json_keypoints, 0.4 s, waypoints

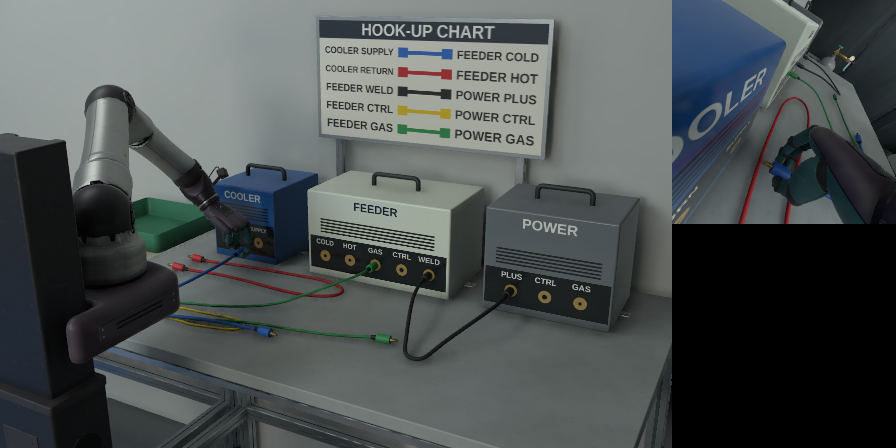R 632 149 879, 16 -1 -99, -1 -100 1, 14, tips 15 32 124, 23 61 125, 7 61 125, -10 43 56, -22 42 51. Base. Camera -831 -997 1547, 82 48 -31, 50 -86 -2
{"arm": {"points": [613.0, 150.3, 997.3, 632.4, 165.9, 878.8, 632.0, 132.4, 879.0], "thumb": [14.8, 32.1, 124.1], "index": [23.4, 60.5, 125.0], "middle": [6.7, 60.8, 125.4], "ring": [-10.1, 42.6, 55.6], "little": [-21.9, 42.2, 50.8]}, "base": [0.0, 0.0, 0.000]}

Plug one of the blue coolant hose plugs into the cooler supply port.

{"arm": {"points": [615.2, 150.1, 997.2, 634.6, 159.4, 878.7, 634.4, 138.9, 878.8], "thumb": [15.9, 49.5, 118.3], "index": [22.8, 52.7, 123.1], "middle": [6.0, 51.6, 122.2], "ring": [-10.6, 42.2, 56.0], "little": [-21.4, 41.9, 51.1]}}
